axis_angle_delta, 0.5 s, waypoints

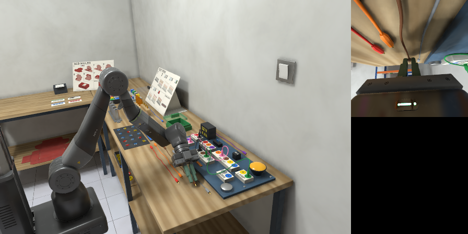R 525 -250 827, -10 -75 -65, 99 -14 0, 10. Base. Camera 53 -1011 1483, 44 81 -38, 87 -49 -6

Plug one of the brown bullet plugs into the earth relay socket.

position: 2.4 3.5 6.0; rotation: 0.80 -0.26 -0.54 36.3; gripper: 0.0
base: 0.0 0.0 0.0
